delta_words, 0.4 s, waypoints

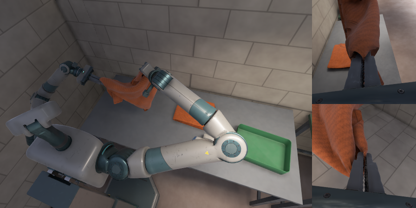R -127 614 653, -41 49 77, -56 -80 22, 4. L -402 768 728, 88 42 -24, -27 3 -96, 3. Base. Camera 1342, -8 81 58, 100 10 0

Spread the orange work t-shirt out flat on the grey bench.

R left 3 down 61 near 2 tipaway 11 ccw 12 tipright 12 close 4 L left 1 up 81 away 4 tipaway 3 ccw 2 tipleft 5 close 3 B500500500
